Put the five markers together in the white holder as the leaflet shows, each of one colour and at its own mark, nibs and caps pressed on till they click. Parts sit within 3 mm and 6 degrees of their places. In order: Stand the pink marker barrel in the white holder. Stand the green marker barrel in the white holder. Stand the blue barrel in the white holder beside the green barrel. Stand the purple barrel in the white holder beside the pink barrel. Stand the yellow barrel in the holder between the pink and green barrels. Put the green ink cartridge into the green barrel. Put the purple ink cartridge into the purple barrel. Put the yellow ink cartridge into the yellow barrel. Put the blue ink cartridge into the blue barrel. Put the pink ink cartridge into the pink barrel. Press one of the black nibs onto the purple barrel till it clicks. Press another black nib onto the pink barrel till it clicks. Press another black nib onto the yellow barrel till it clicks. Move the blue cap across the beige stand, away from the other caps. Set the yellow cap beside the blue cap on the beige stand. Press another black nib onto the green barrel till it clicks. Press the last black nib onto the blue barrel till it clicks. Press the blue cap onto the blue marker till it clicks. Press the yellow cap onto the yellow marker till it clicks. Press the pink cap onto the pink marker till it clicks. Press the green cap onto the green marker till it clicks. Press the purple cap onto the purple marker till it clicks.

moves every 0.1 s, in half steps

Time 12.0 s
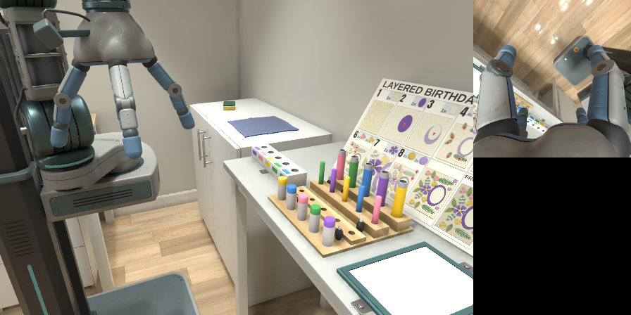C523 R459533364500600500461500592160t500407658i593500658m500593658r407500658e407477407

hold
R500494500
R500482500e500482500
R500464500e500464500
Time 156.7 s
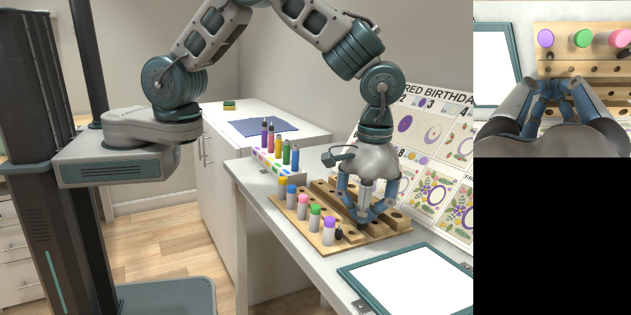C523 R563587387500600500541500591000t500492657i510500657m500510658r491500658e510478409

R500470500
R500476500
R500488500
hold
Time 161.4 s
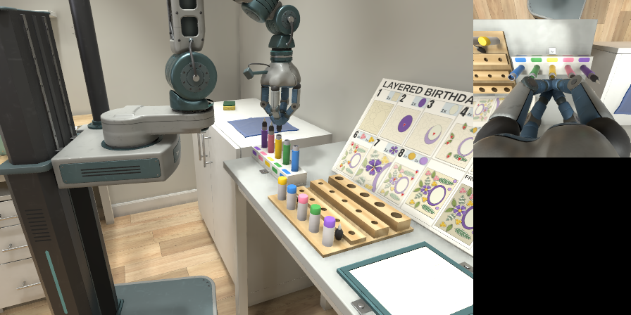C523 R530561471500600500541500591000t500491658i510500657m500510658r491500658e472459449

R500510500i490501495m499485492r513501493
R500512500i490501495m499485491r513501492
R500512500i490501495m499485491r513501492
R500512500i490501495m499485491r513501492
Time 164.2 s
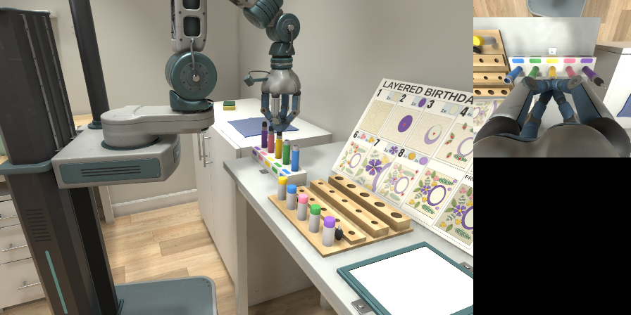C523 R531565471500600500541500591000t500491657i510500657m500511658r491500658e475459450

Rt500494500i506500500m500505500r494500500
Rt500493500i507500500m500507500r493500500
Rt500491500i508500500m500508500r491500500
Rt500494500i504500500m500504500r494500500
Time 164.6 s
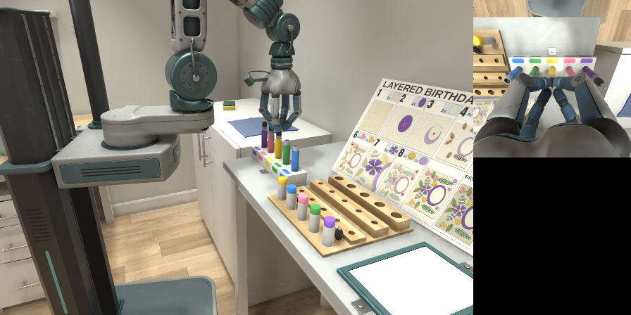C523 R531565471500600500541500591014t500484657i517500657m500517658r484500657e475459450

Rt500498500i501500500m500501500r497500500
Ri499500500r501500500
Rm500499500r501500500
Rt500501500i499500500m500499500r501500500
Rt500501500i499500500r501500500
Rm500499500
Rt500501500i499500500
R500496500t500501500i499500500m500499500r501500500
R499486498
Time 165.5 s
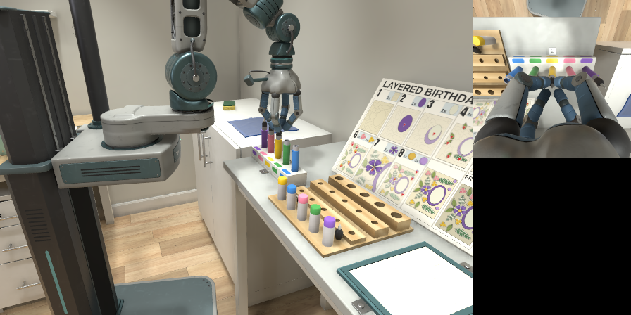C523 R531565471500600500541500591015t500483657i517500657m500517658r483500658e474459450

R497474490
R498468476
R500472454t500490500i510500500m500510500r490500500
R503486427
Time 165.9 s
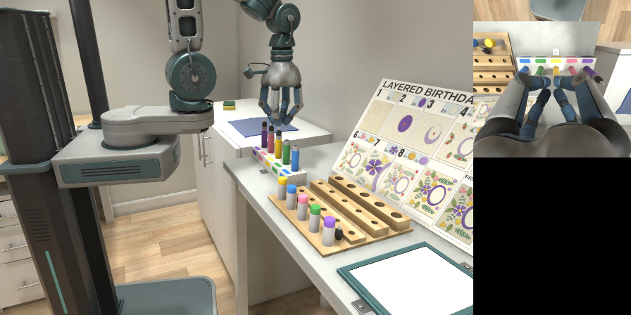C523 R530559466500600500541500591018t500481657i518500657m500518658r482500658e470459447

R502502408i508500500r492500500
R500516397
R501524394
R502530396
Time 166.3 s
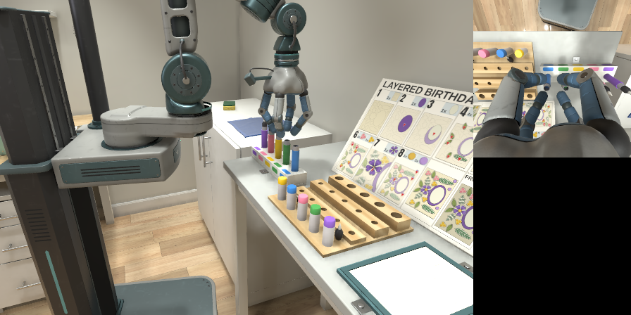C523 R531562445500600501541499591034t500473657i526500657m500527658r474500658e469459439

R502532396
R501534399
R501536403
R503538414
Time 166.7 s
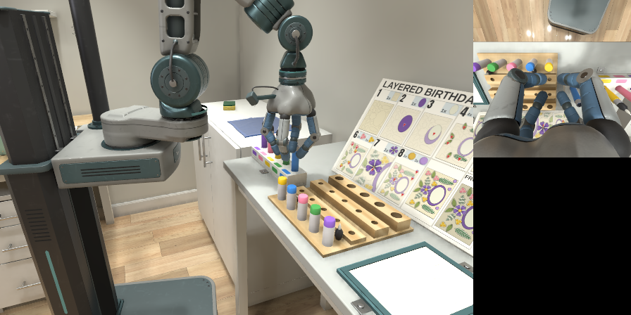C523 R531569424500600501541499591034t500473657i526500657m500527658r474500658e475459431

R501536431
R500532450
R500526468
R500520484
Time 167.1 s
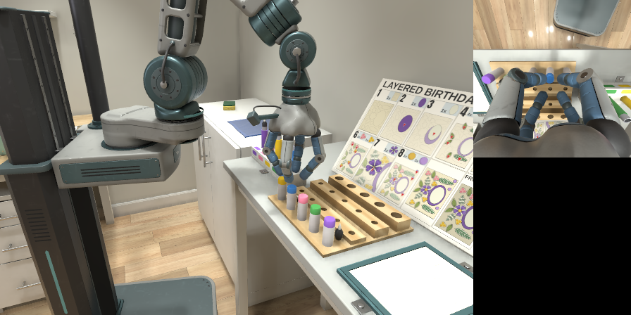C523 R531576413500600501541499591034t500473657i526500657m500527658r474500658e481461425

R499514494
R500508500
hold
hold
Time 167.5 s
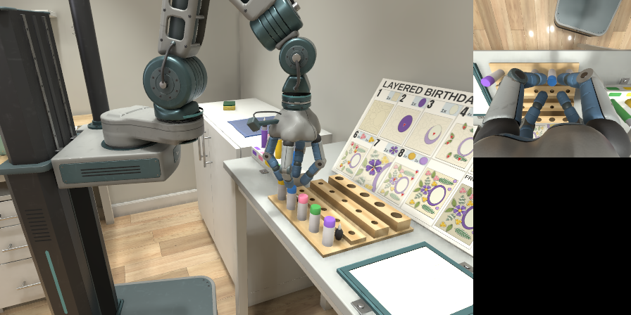C523 R531578412500600500541500591034t500473657i526500657m500527658r474500658e482461424

R500500500
hold
hold
R499512498
R497526499t500505500i495500500m500494500r505500500
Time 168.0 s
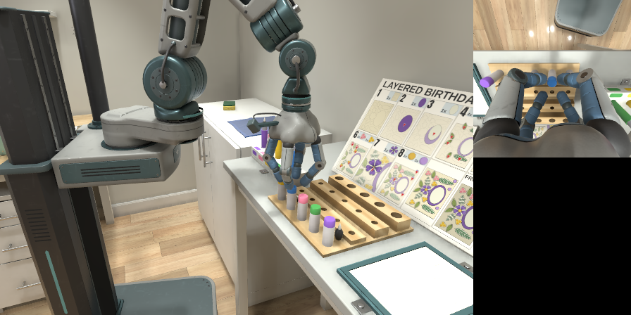C523 R531580412500600500541500591034t500473657i526500657m500527658r474500658e483461424

R500536500
R500538500t500505500m500494500r505500500
R500532500t500505500i495500500m500494500r505500500
R500522500t500505500i495500500m500494500r505500500
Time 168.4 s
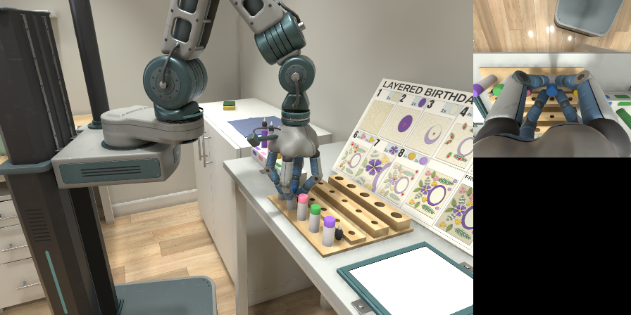C523 R531587412500600500541500591020t500480658i520500657m500519658r480500658e489463422

R500512500t500505500i495500500m500494500r505500500
Rt500501500i499500500m500498499r501500500
Rt500509495i486500493m500484492r514500493
Rt500518489i473500483m500471481r528500482
R500504500t500525484i464500474m500462472r536500473
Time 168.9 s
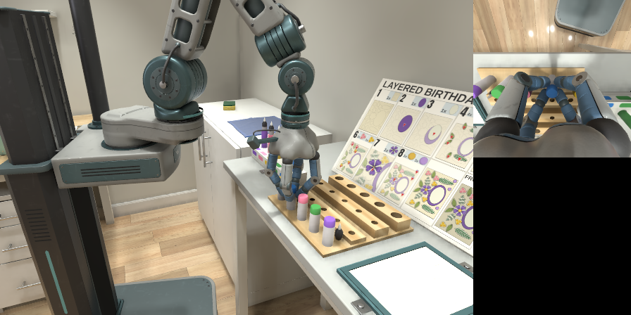C523 R531588412500600500541500591016t500482657i518500657m500517658r483500657e490464422

Rt500524485i465500475m500463473r535500475
Rm500464474
Rt500523486
R500496500
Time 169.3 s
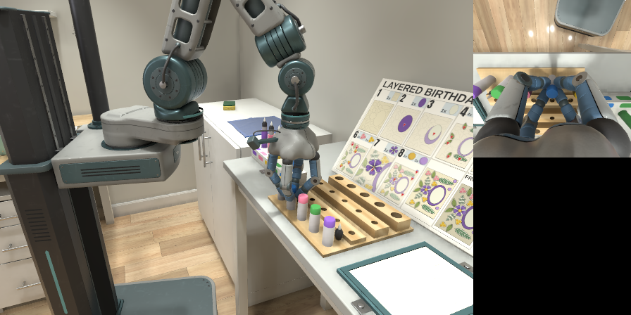C523 R531588412500600500541500591015t500483656i517500657m500517657r484500657e491464422

R500484500
R501466502
R504450503
R517450506
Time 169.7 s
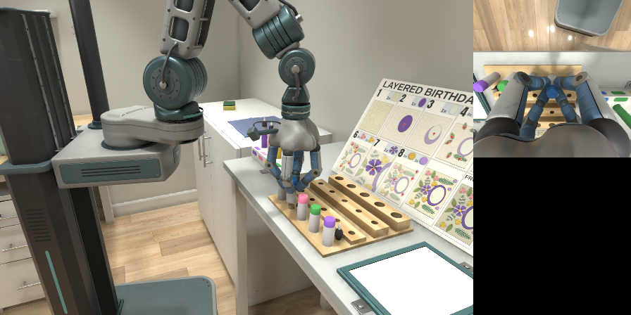C523 R531581412500600500541500591014t500483656i517500657m500517657r484500656e485462423

R537460514
R561478523
R583492530
R589504533
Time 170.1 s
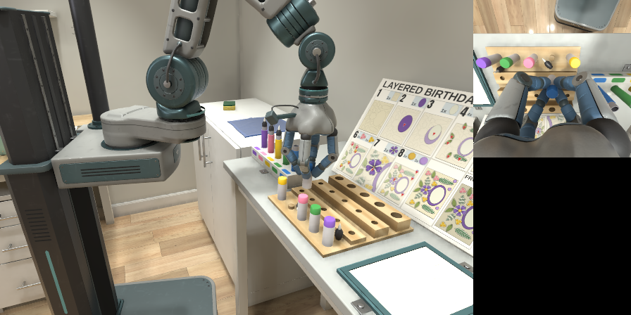C523 R543576416500600500541500591014t500483656i517500657m500517657r484500656e490463426

R581512531
R561520523
R539526513
R522526506
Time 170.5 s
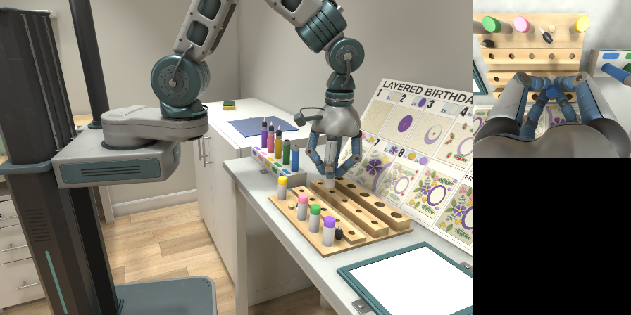C523 R557580421499600500541500591014t500483656i517500657m500517657r484500656e502468429

R508520502
R503512501
R500508500
hold
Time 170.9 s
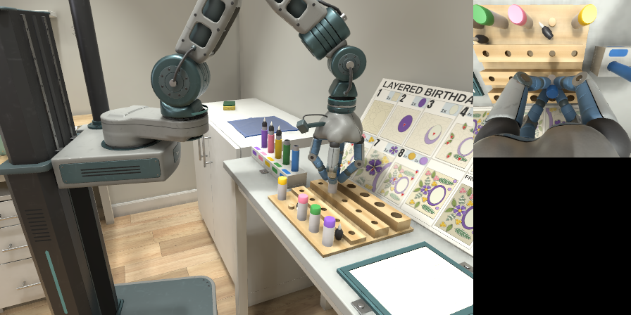C523 R558583422500600500541500591014t500483656i517500657m500517657r484500656e505469428

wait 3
Rt500512494i481500489m500480489r518500490
Rt500499500i500500499m500499500r501500500
Rt500498500i502500500m500502500r498500500
Rt500496500i504500500m500504500r496500500
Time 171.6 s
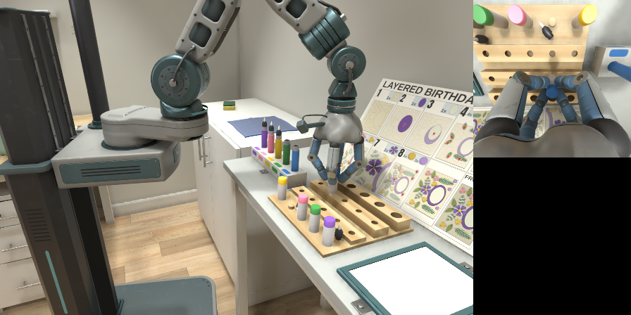C523 R558583422500600500541500591018t500481657i520500657m500518658r482500657e504469428

Rt500495500i505500500m500507499r494500499
Rt500494500i505500500m500507499r493500500
Rt500497501m500504500r495500501
Rr498500501
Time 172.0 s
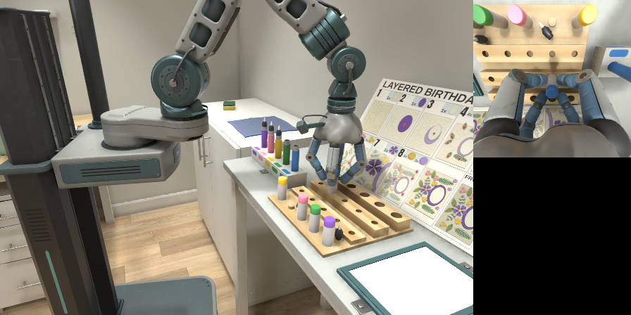C523 R558583422500600500541500591031t500475657i525500657m500525657r475500657e504469428

hold
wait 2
R500488500
R498472501
R496456500
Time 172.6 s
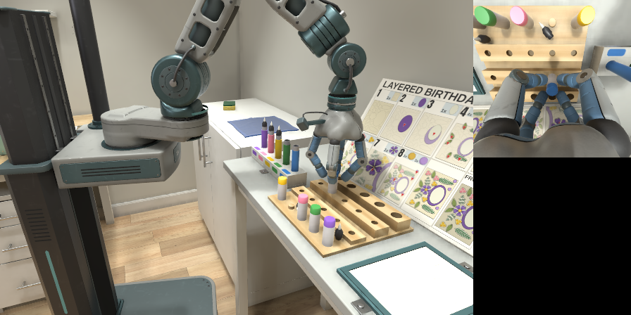C523 R558580422500600500541500591031t500475658i525500657m500525658r475500658e503468429

R489450497t500505500i496500501m500495500r505500500
R470460487505500488500
R446478477510500476500i496500500
R418496468512500473500t500503499i496500498m500495498r504500498
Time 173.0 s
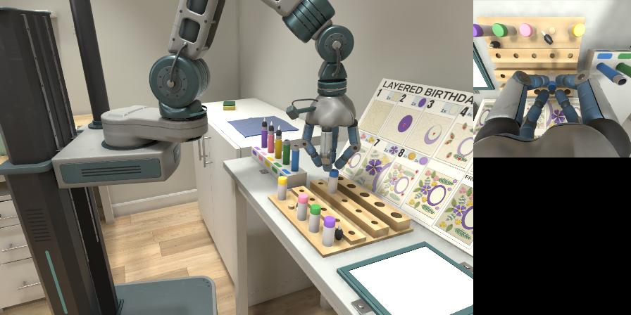C523 R552572419509600503541494591022t500480658i522500658m500521658r479500658e490463427

R408508466512500473500t500499500i498500500m500499500r501500500
R429514475509500479500t500499500i499500500
R456512483507500487500
R474512489504500491500
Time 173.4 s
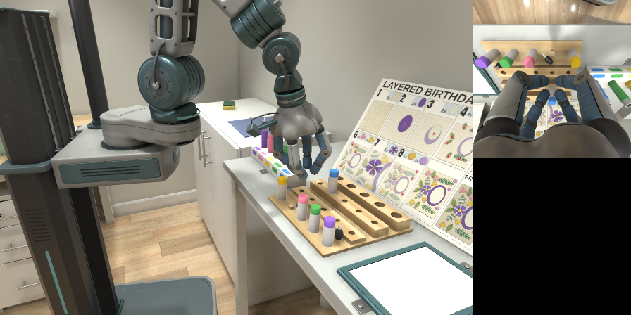C523 R538574414524596510539481590021t500480657i520500657m500520657r480500657e474460422

R475512488504500491500e473500467
R474510487504500491500e466502443
R472512486506500490500e461504433
R470520491508500482500e462508432
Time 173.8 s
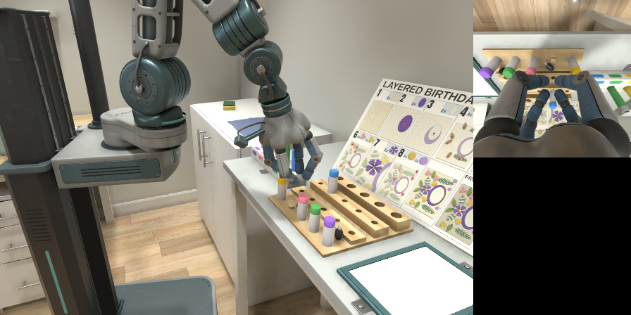C523 R533577411531594512538476589021t500480657i520500657m500520658r480500658e467460412

R471526493511500474500e470512437
R478524494513498470500e482518446
R489518497512498473500e490520457
R496510500507500484500e495514475
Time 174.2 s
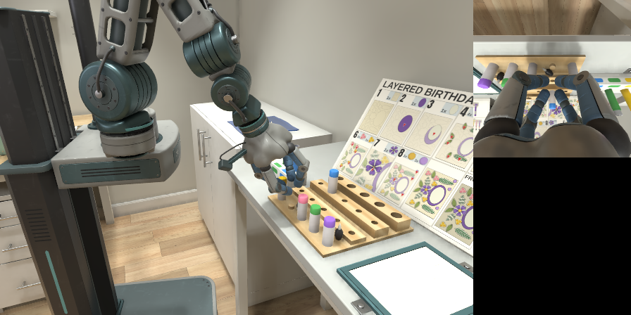C523 R529582410548585519531462587021t500480657i520500657m500520658r480500658e463463401

Re499508489
hold
R502502499
hold
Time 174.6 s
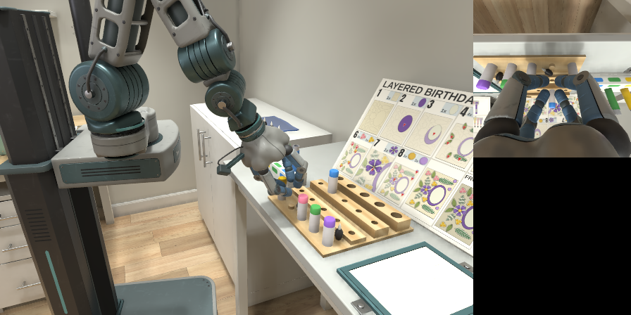C523 R528582410550584520531461587021t500480657i520500657m500520658r480500658e463464400

hold
hold
R497490499
R494480501499500503500e467494507
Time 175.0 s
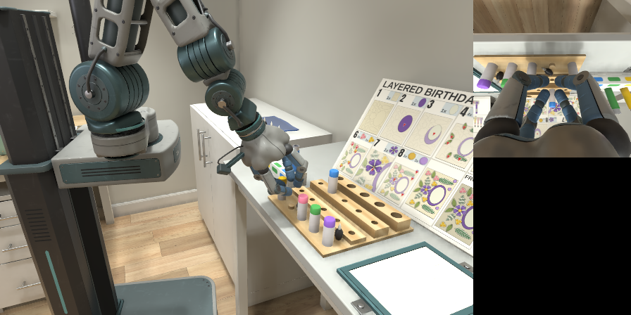C523 R528581410550584520531461587021t500480657i520500657m500520658r480500658e462464400

R492468507496500509500e454490516
R493462513494500517500t500494500i506500500m500506500r494500500e457486521
R497464520489500526500r493500500e472488524
R498472526488500532500
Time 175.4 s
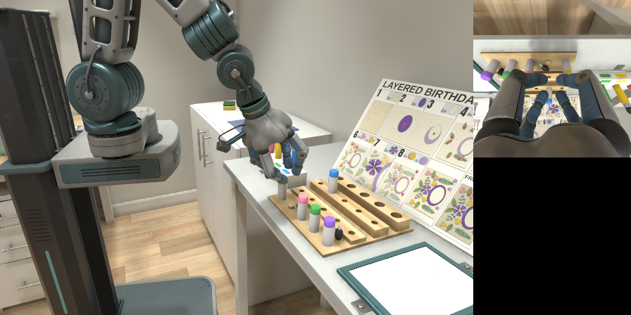C523 R527574413538591515536471589031t500475657i525500657m500525658r475500658e454461404

R500480530486500533500i503500500m500503500
R503488530485500536500
R506498531485500536500
R508506530486500533500
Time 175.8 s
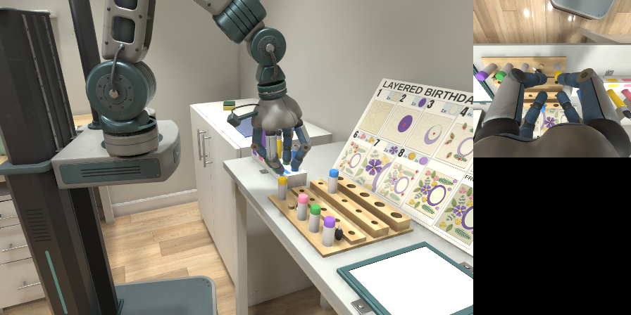C523 R526572419514599506541489591034t500474657i527500657m500527658r473500658e460461409

R507516528489500529500
R505524522490500524500
R502524512493500513500
R501518506497500506500
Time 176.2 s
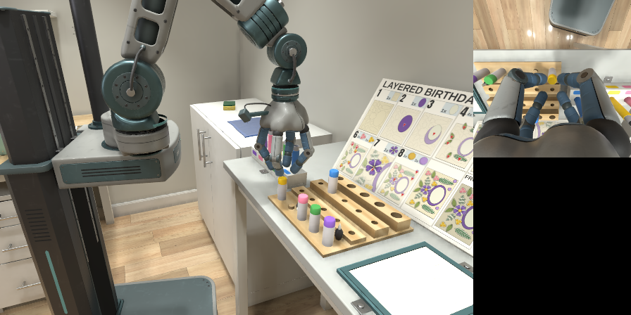C523 R527576423501600500542500591034t500474657i527500657m500527658r473500658e472463414

R498510501
R500506500
hold
hold
hold
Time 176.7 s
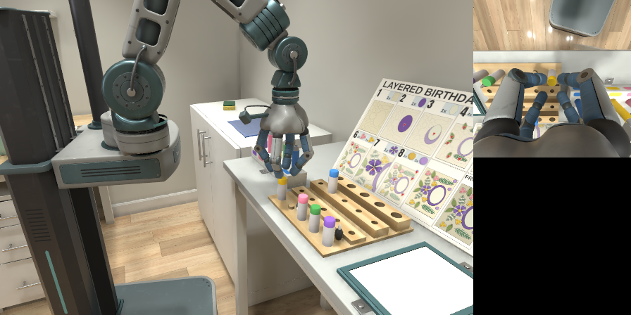C523 R527577423500600500542500591034t500474657i527500657m500527658r473500658e474464414

R500514500
R499528498t500505500i495500500m500495500r505500500
R500538500
R500540500t500505500i495500500m500494500r505500500
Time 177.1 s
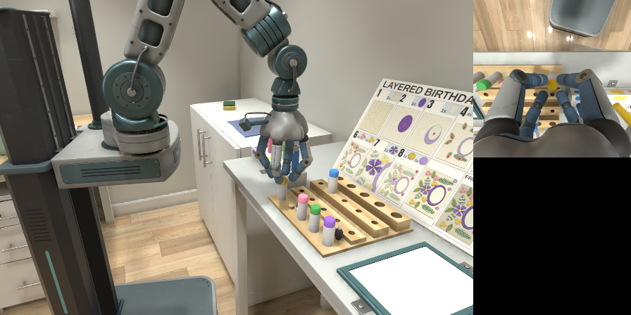C523 R527582423500600500542500591027t500477658i524500657m500524658r476500658e477465415

R500534500t500505500i495500500m500494500r505500500
R500522500t500505500i495500500m500494500r505500500
R500512500t500505500i495500500m500494500r505500500
Rt500500499i499500500m500499500r506500500
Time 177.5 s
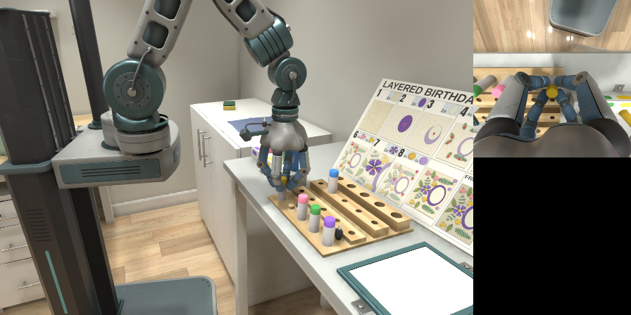C523 R527587423500600500542500591018t500482658i519500658m500519658r481500658e481467416

Rt500509495i487500493m500485492r514500493
Rt500518489i473500483m500472482r527500483
Rt500525485i464500474m500463473r536500473
Rr535500474
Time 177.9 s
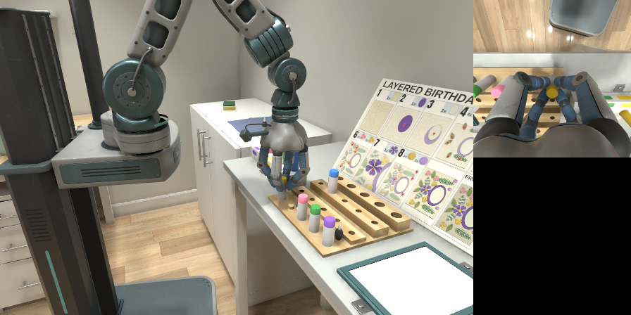C523 R527588423500600500542500591015t500483656i518500657m500517657r484500657e481467416

Rr534500475
R497496499
R497486499
R504468498
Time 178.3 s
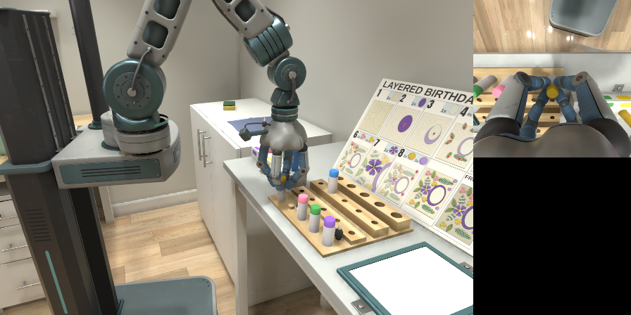C523 R527587423500600500542500591015t500483656i518500657m500517657r484500657e480467415

R510450497
R527442492
R550446484
R572458474
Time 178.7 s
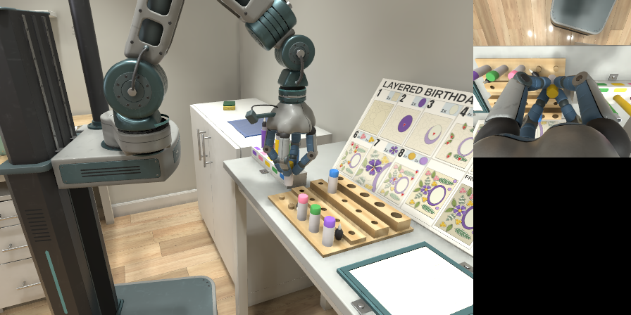C523 R532575421500600500542500591015t500483656i518500657m500517657r484500657e477465414

R588472470
R594486467
R594500467
R584516470e566540491
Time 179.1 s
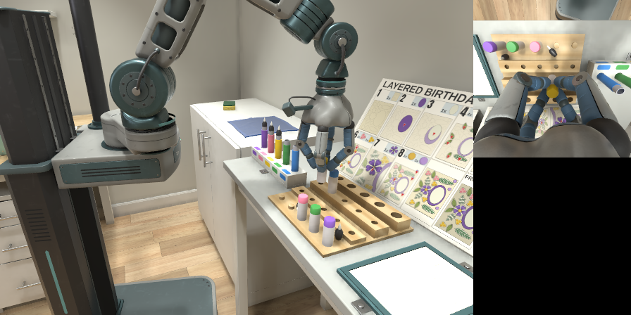C523 R551572414499600500542500591015t500483656i518500657m500517657r484500657e490470413

R565532478
R542540486
R524540494
R510534497
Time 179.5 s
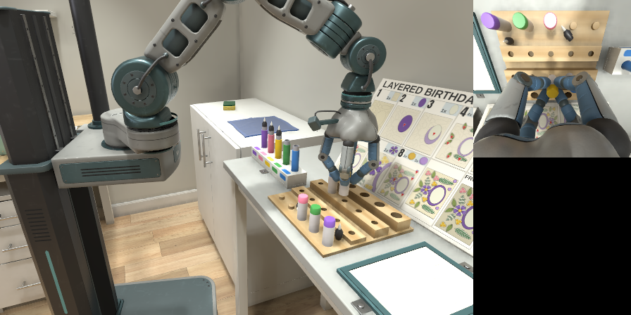C523 R561579411499600500541500591015t500483656i518500657m500517657r484500657e500477412

R503524496
R500514500
R500506500i464500474m501464474
Rt500523487m501464474
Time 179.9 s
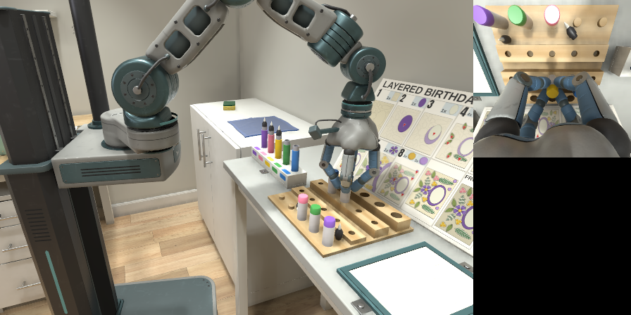C523 R562583410500600500542500591015t500483656i518500657m500517657r484500657e501478412

Rm501464474
Rm501464474
Rm502464474
Rm502464474
Rm502464474
Rm502464474
Rt500517491i472500482m501472482r526500483
Rt500506497i490500495m501490495r510500495
Rt500499500i501500500m500501500r499500500
Rt500497500i503500500m500503500r497500500
Rt500495500i505500500m500505500r495500500
Rt500494500i506500500m500507500r493500500
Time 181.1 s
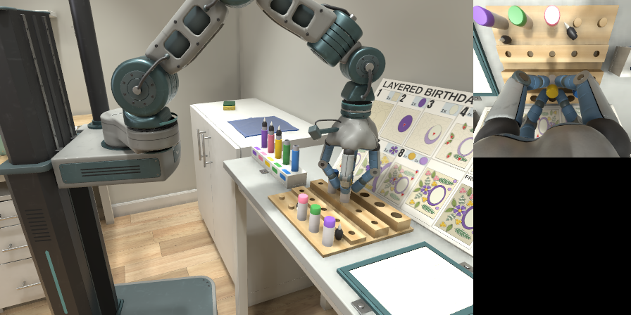C523 R562583410500600500542500591022t500480657i521500657m500520658r480500657e501478412

Ri504500500
Rt500498501m500503500
Rr499500500
hold
hold
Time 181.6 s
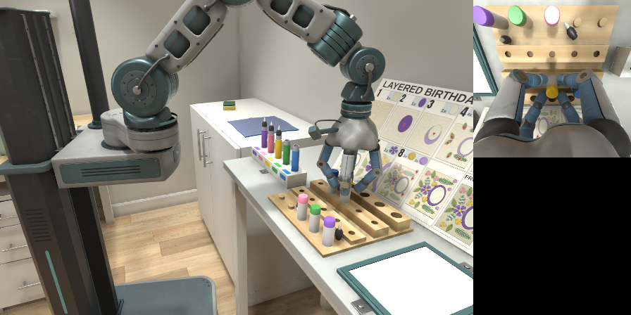C523 R562583410500600500542500591031t500475658i525500657m500525658r475500658e501478412

R500490500
R500474500
R500450500
R500432500
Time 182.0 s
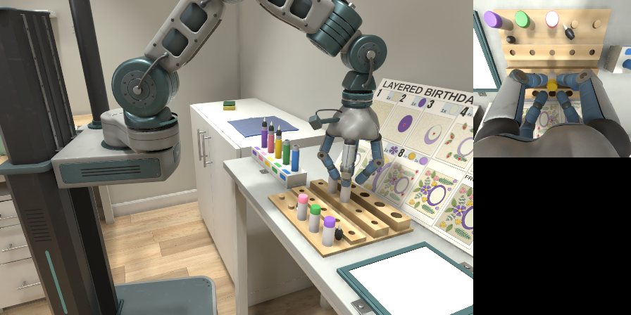C523 R562575410500600500542500591031t500475658i525500657m500525658r475500658e499476412

R500426500
R500430500
R501442502
R501456502
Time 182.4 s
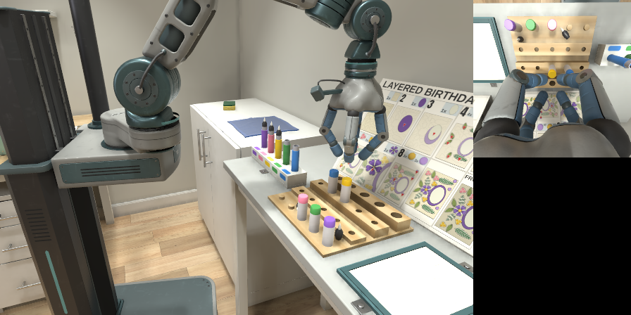C523 R562562411500600500542500591031t500475658i525500657m500525658r475500658e494472413

R500472500
R499484498
R500492500
R500496500
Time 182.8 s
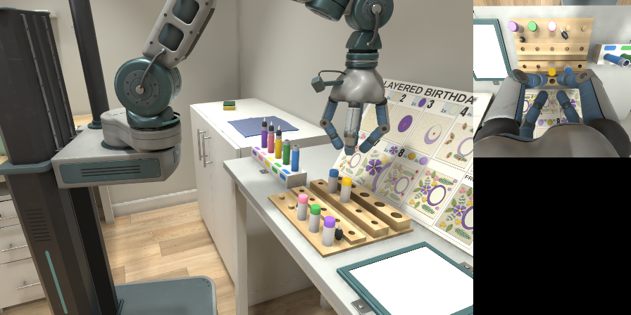C523 R562558410500600500542500591031t500475658i525500657m500525658r475500658e493471413

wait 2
Rt500499500i501500501r499500500
Rt500490503i514500504m500510503r486500504
Rt500468506i544500506m500532506r459500506
Rt500451504i575500495m500550504r428500497
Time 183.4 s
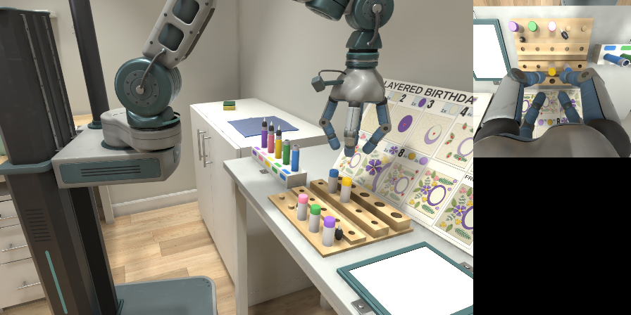C523 R562558410500600500542500591053t500463661i539500662m500535661r461500662e493471413

Rt500444497i575500485m500557497r422500483
Rt500461494i552500482m500542494r440500476
Ri526500486
Ri513500491r486500489
